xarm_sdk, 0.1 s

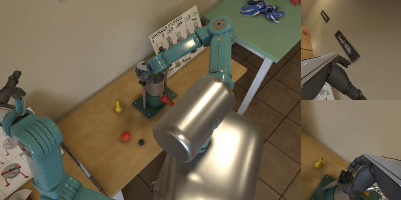R 406 -414 1030, -2 2 -100, 85 -52 -3, 43, tips 15 17 124, 24 74 125, 6 75 125. L 541 132 1561, 64 -76 -11, -75 -65 14, 96, tips 15 12 123, 21 -106 124, 4 -106 125. Base. Camera 44 336 2048, 23 -52 -82, -92 -40 0
right.set_servo_cartesian([405.8, -413.9, 1029.9, -178.4, -0.2, 58.7])
right.set_gripper_position(377)
right.move_thumb(14.7, 17.1, 123.8)
right.move_index(24.2, 74.5, 125.2)
right.move_middle(6.1, 75.0, 125.1)
left.set_servo_cartesian([540.7, 131.5, 1560.7, 128.1, -79.8, 2.4])
left.set_gripper_position(850)
left.move_thumb(15.1, 11.9, 123.1)
left.move_index(21.2, -105.6, 124.3)
left.move_middle(4.1, -106.2, 125.3)
base.move(0.0, 0.0, 0.0)

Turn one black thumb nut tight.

right.set_servo_cartesian([405.8, -414.0, 1028.9, -178.4, -0.2, 74.7])
right.set_gripper_position(372)
right.move_thumb(14.7, 18.0, 124.0)
right.move_index(24.2, 74.9, 125.2)
right.move_middle(6.1, 75.1, 125.1)
left.set_servo_cartesian([540.8, 131.6, 1560.7, 128.1, -79.8, 2.4])
base.move(0.1, 0.1, 0.0)
